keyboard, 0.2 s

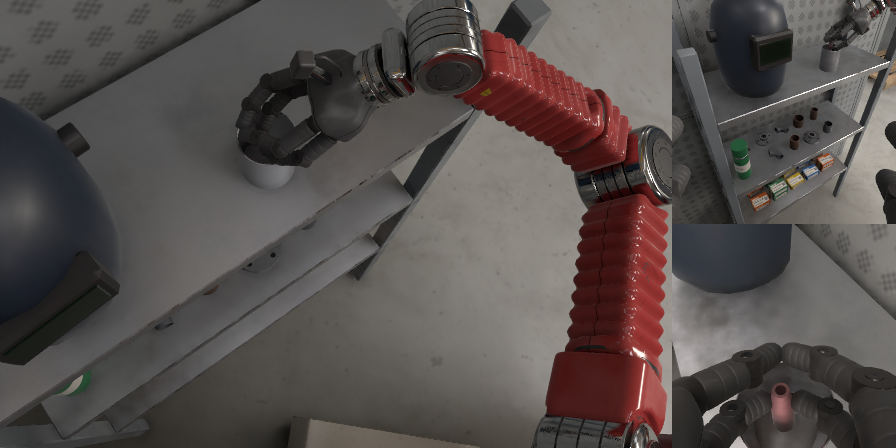R -22 692 309, -76 64 -12, -16 0 99, 0, tips 19 -8 146, 18 6 146, -18 12 146, -18 -16 146. L -157 539 -332, -5 37 93, 100 0 5, 126, tips 18 74 147, 18 -74 147, -18 -74 147, -18 74 147. Camera 1197, 9 96 28, 100 -10 0

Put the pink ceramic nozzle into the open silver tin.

R> z15 thumb 0 -8 1 index 0 10 1 middle 0 8 1 ring 0 -5 1
